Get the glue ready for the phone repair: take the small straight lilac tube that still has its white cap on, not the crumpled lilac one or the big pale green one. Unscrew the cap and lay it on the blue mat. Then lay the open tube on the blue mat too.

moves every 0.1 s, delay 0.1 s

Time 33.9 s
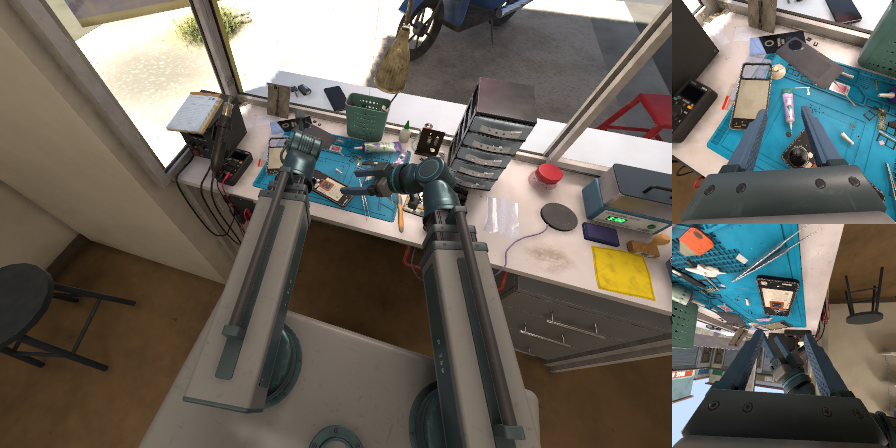C558 R508648378432558544446500416060e551611325 L474656414485571569598500521050e479611346

R500473499e501479500 L500473500e500479499
R500473499e501479500 L500474499e500479499
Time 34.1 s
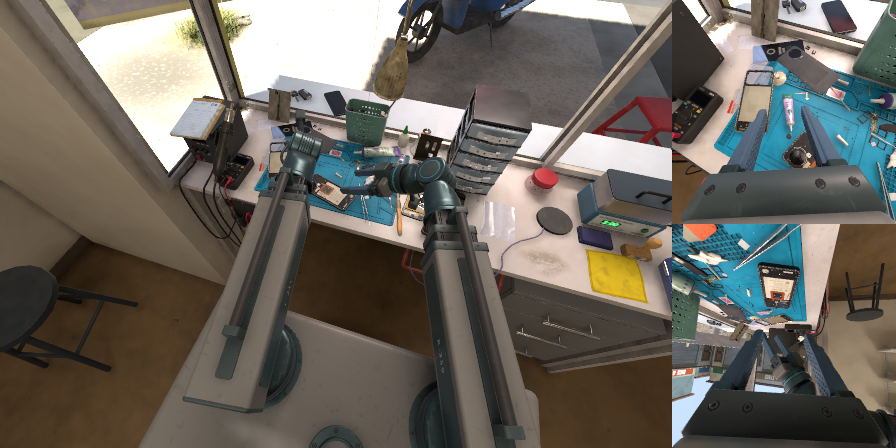C558 R508648378431557544446500416060e551611324 L474656414485571569598500521050e479611345

R500474499e501478500 L500474499e500478500
R500479499e499479502 L500479499e500479502
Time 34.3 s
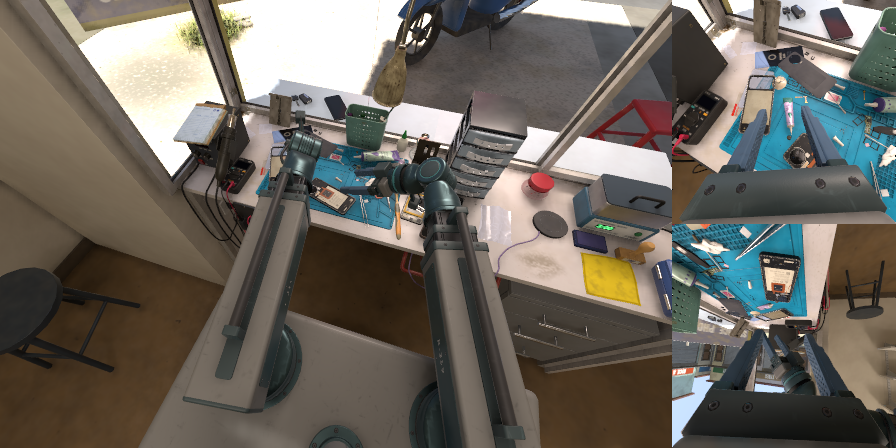C558 R508647378431557545446500416060e551611324 L474656414485571569598500521050e479611345

R500487500e499485502 L500487499e500485503
hold
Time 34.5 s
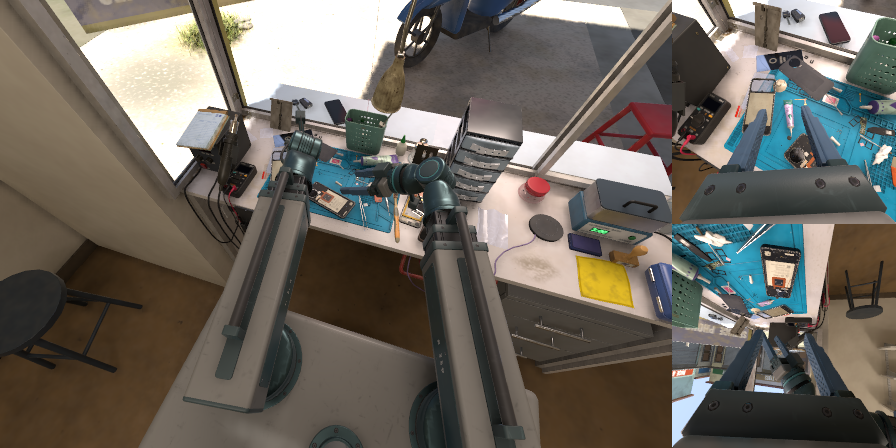C558 R508648378432559544446500416060e550611325 L474657414485572568598500521050e479611346

hold
hold
